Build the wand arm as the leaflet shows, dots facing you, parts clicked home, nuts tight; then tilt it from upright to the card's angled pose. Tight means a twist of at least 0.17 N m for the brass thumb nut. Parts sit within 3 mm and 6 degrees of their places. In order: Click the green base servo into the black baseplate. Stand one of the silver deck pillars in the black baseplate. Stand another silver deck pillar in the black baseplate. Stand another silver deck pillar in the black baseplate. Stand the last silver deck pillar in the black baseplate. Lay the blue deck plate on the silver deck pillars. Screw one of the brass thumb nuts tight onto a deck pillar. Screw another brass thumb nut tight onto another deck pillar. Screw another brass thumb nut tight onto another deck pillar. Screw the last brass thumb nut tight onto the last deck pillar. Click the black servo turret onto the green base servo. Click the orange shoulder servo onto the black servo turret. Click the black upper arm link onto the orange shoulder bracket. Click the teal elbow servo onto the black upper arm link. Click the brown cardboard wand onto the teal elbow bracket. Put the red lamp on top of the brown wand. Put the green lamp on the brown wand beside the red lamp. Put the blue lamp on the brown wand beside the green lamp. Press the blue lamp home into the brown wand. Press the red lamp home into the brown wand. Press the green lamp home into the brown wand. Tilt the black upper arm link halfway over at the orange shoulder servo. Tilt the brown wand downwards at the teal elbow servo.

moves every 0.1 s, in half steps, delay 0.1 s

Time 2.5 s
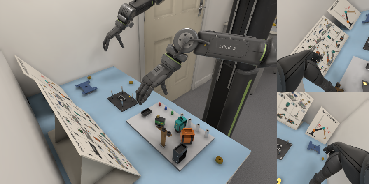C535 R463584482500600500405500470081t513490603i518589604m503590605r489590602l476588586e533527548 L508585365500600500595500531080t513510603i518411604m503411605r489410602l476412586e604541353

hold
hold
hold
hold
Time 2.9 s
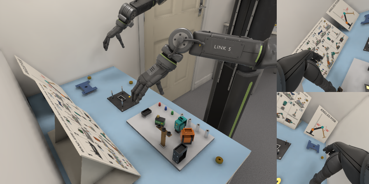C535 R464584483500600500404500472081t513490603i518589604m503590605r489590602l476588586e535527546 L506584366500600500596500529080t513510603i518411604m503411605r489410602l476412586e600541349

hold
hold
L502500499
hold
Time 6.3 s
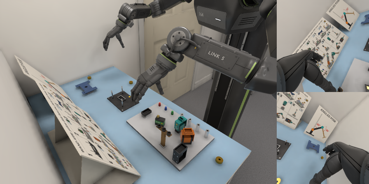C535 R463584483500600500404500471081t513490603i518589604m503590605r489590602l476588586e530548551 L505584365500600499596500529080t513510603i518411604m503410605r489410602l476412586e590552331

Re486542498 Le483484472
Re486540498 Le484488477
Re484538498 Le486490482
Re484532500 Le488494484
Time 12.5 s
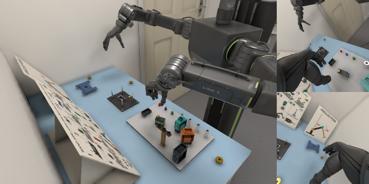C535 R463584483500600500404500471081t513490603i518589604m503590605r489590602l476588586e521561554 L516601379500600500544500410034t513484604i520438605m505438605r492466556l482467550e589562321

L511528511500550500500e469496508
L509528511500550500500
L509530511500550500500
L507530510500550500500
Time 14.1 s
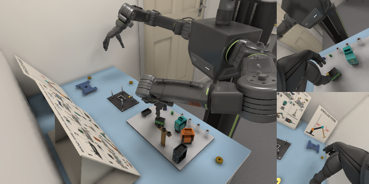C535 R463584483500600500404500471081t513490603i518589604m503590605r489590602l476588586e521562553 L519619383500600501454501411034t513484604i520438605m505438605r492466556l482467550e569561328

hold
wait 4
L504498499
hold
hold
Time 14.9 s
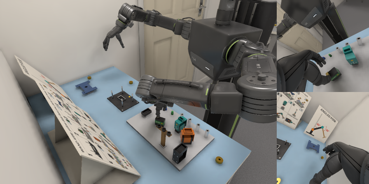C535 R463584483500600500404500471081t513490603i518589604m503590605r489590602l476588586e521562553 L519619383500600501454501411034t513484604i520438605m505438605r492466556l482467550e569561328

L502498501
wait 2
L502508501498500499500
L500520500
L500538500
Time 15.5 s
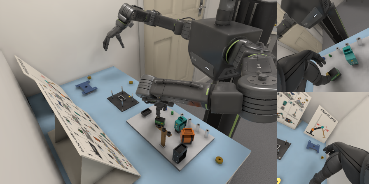C535 R463584483500600500404500471081t513490603i518589604m503590605r489590602l476588586e521562553 L519619383500600501454500411034t513484604i520438605m505438605r492466556l482467550e569561328

L500552500
L502554499
L502546499499500502500
L504528501e495504503
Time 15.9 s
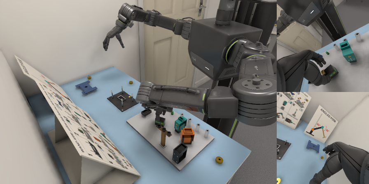C535 R463584483500600500404500471081t513490603i518589604m503590605r489590602l476588586e521562553 L519626383501600500454500411034t513484604i520438605m505438605r492466556l482467550e567564329

Le495496503
hold
hold
hold
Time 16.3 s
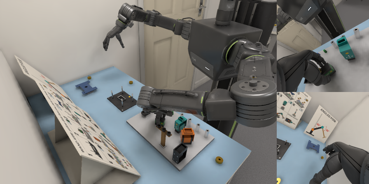C535 R463584483500600500404500471081t513490603i518589604m503590605r489590602l476588586e521562553 L519630383500600500454500411034t513484604i520438605m505438605r492466556l482467550e567564329

hold
Lt500495500i500505500m500505500
hold
Lt500495500i500505500m500505500
Lt500496500i500505500m500505500
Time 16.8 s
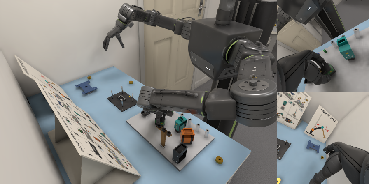C535 R463584483500600500404500471081t513490603i518589604m503590605r489590602l476588586e521562553 L519630383500600500454500411027t513481604i520441605m505441605r492466556l482467550e567564329

Lt500496500i500505500m500505500
Lt500496500i500506500m500505500
Lt500496500i500506500m500505500
Lt500498499i499502499m500501499
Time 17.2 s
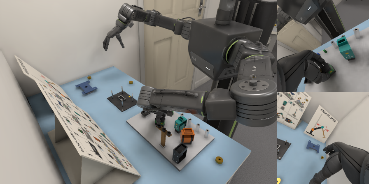C535 R463584483500600500404500471081t513490603i518589604m503590605r489590602l476588586e521562553 L519630383500600500454500411018t513477605i520447606m505446605r492466556l482467550e567564329

Lt501490497i499504498m500504498r500500498l500500498
Lt501483495i499506497m499506497
L502496499t501482494i499508497m499507497r500500497l501500498
L502488501i499509498m499508497l501499498
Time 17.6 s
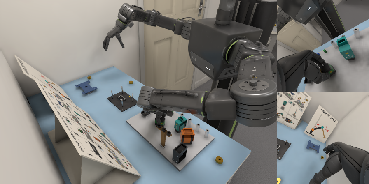C535 R463584483500600500404500471081t513490603i518589604m503590605r489590602l476588586e521562553 L519630383500600500454500411016t513476604i520448605m505448605r492466555l482467549e567564329

L502474501r500500498
L500458500t502484495i498510497r500500498l500500498
L500450500m500509496r500500498l500500498
L499450502
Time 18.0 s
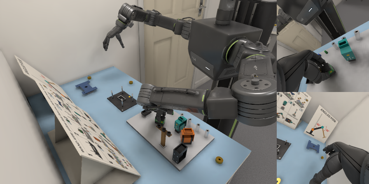C535 R463584483500600500404500471081t513490603i518589604m503590605r489590602l476588586e521562553 L519627383500600500454500411015t513475604i520448606m505447605r492466552l483466547e567563329

L496452505500492500500r500500498l500500498
L493454509500482500500
L487454515500470500500i499509497r500500498l500500498
L484456520500460500500
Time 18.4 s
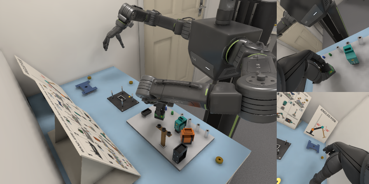C535 R463584483500600500404500471081t513490603i518589604m503590605r489590602l476588586e521562553 L518619384500600500457499410015t513476604i520448605m505448605r492466550l482466544e569560328

L480462526500452500500e509478498
L475466528500448500500r499499499l500499499e506478500
L472470532500448500500e501478502
L470474533502448501500e499480504
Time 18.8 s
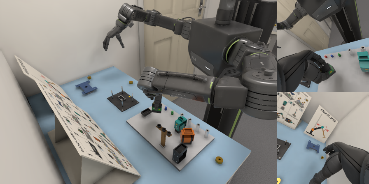C535 R463584483500600500404500471081t513490603i518589604m503590605r489590602l476588586e521562554 L515613387500600499480499402015t513476604i520448606m505448605r492466548l482466543e570557328

L469478535502448501500e496476507
L467480536501448502500r500499499l500499500e493476509
L469484537499448502500
L467486536499448502500
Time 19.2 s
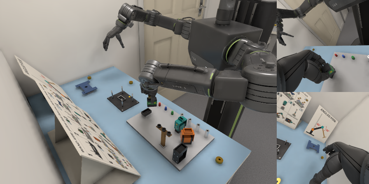C535 R463584483500600500404500471081t513490603i518589604m503590605r489590602l476588586e521562554 L510609393500600499510499400015t513476604i520448606m505448605r491465548l482465543e570553329

L468490539499448502500
L466492538501446502500
L466492538501446502500e478454527
L466494538501448502500e473446536
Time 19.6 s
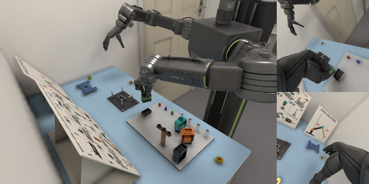C535 R463584483500600500404500471081t513490603i518589604m503590605r489590602l476588586e521562553 L504607399500600499538499408015t513476604i520448606m505448605r491465547l482464543e567549331

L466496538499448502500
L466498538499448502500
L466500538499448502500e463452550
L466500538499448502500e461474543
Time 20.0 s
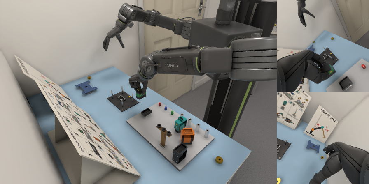C535 R463584483500600500404500471081t513490603i518589604m503590605r489590602l476588586e521562553 L498607405500600499564499423015t513476604i520448606m505448605r491465547l482464543e563539338

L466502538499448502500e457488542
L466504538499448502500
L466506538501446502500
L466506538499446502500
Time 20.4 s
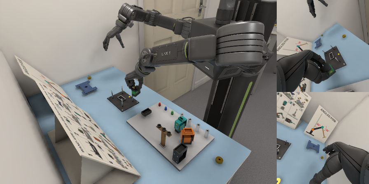C535 R463584483500600500404500471081t513490603i518589604m503590605r489590602l476588586e521562554 L492607411501600499583498445015t513476604i520448606m505448605r491465547l482464543e556535345

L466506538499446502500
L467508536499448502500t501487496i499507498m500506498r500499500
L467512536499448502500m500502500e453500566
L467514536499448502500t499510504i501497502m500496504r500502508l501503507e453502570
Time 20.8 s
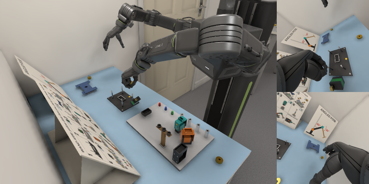C535 R463584483500600500404500471081t513490603i518589604m503590605r489590602l476588586e521562554 L487608418501600499596499472000t514463600i519455603m505456602r492465547l482464543e549534354

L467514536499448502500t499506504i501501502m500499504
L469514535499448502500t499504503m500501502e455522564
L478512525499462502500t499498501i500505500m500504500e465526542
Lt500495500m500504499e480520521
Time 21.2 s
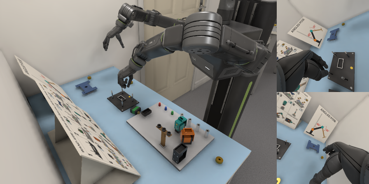C535 R463584483500600500404500472081t513490603i518589604m503590605r489590602l476588586e521562553 L481611424501600499600499501002t513469604i520454606m505454606r492467555l482468549e541535366

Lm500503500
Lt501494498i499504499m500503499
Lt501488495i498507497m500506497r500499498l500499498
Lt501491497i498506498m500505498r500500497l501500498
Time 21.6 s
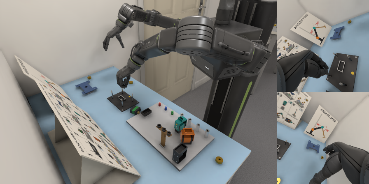C535 R463584483500600500404500471081t513490603i518589604m503590605r489590602l476588586e521562553 L479612425501600499599499510000t513465604i520458606m505458605r492467555l482468550e539537368

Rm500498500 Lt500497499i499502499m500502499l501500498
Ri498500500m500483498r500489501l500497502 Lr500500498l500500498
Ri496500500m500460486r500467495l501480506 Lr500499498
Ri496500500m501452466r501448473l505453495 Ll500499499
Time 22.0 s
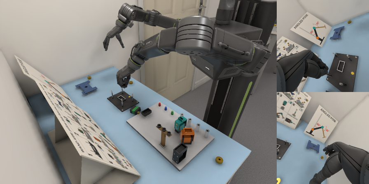C535 R463584483500600500404500471081t513490603i517589604m503579604r489583603l476586587e521562554 L479612425501600499600499510000t512466604i519460605m505459605r492466552l482467547e539537368

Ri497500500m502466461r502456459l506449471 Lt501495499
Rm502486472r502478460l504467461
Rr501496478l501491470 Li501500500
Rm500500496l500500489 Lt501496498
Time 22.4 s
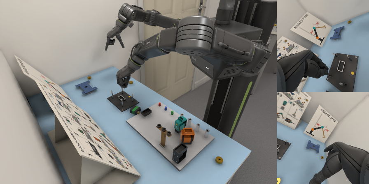C535 R463584483500600500404500471061t513490603i513589604m505537565r491533561l482532558e521562554 L479612425501600499600499510000t512466605i519460605m505459605r492466551l482466546e539537368

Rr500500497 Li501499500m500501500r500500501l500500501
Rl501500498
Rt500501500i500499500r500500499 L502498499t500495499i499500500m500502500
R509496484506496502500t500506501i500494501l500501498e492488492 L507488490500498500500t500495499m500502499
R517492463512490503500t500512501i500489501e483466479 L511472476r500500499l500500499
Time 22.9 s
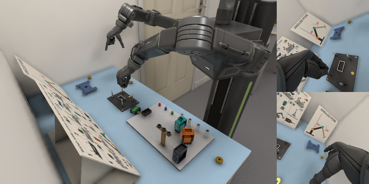C535 R463584483500600500404500471060t513490603i513588604m505537562r492534555l482532551e521562554 L479612425501600499600499510000t512466604i520460605m506459605r492466552l482466547e539537368

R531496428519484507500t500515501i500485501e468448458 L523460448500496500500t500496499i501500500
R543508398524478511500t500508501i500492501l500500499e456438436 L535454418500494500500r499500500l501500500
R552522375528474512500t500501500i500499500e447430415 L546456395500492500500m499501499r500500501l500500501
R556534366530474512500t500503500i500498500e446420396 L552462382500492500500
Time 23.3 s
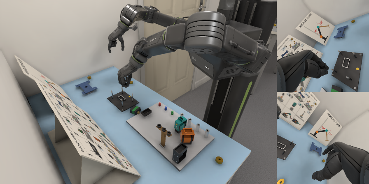C535 R468585472496599510407500463040t513504605i513574606m505537562r492534556l482533550e517555548 L483606417501600499599500512000t513465605i520459605m506459605r491466551l482466546e543534362

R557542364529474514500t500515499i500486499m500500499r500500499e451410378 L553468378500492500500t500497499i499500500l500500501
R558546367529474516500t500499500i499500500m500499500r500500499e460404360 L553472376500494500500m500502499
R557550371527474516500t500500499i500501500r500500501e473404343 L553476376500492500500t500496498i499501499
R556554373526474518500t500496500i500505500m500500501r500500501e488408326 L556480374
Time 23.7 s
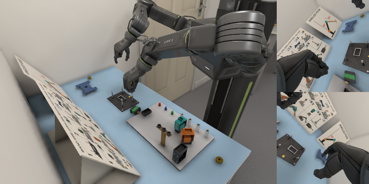C535 R476592450485596525414500450032t513509605i512569606m505536562r492534555l482533550e509541530 L491601397500600499599500516000t512465604i520458605m505458605r492466552l482466547e557531347

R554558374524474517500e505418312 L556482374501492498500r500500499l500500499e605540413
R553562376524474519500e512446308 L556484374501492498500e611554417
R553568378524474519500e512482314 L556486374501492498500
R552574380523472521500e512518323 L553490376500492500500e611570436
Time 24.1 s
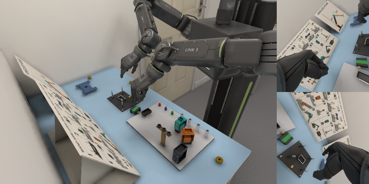C535 R484601430472589536422500438035t513507605i513572605m505537563r492534556l482533550e508527500 L499598377500600500598500520000t512466604i519460605m505459605r492466551l482466547e574536333

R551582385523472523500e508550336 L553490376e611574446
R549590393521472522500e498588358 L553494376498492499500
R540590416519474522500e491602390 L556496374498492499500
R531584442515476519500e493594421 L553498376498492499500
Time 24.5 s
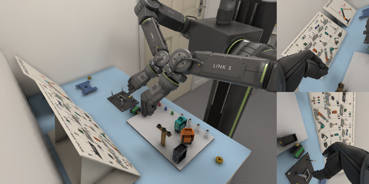C535 R491614411456579542432501427035t513507605i513572605m505537563r492534556l482533550e510532473 L508597356500600500597500524000t512466604i519460605m505459605r492466551l482466547e593547323

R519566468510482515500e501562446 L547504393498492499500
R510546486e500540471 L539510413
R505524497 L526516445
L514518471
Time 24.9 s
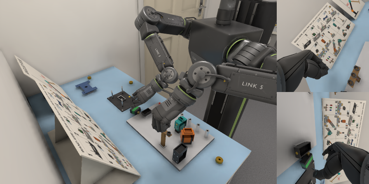C535 R494624405446572543439500421035t513507605i513572605m505537563r492534556l482533550e509545462 L515598339500600500596500528000t512466604i519460605m505459605r492466551l482466547e608557320

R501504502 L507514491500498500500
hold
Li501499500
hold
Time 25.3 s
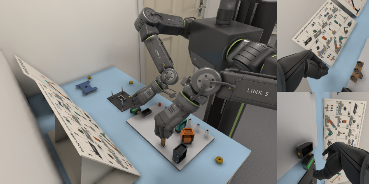C535 R494626405445572542439500421035t513507605i513572605m505537563r492534556l482533550e509546461 L516600337500600500596500529000t512466604i519460605m505459605r492466551l482466547e611560320

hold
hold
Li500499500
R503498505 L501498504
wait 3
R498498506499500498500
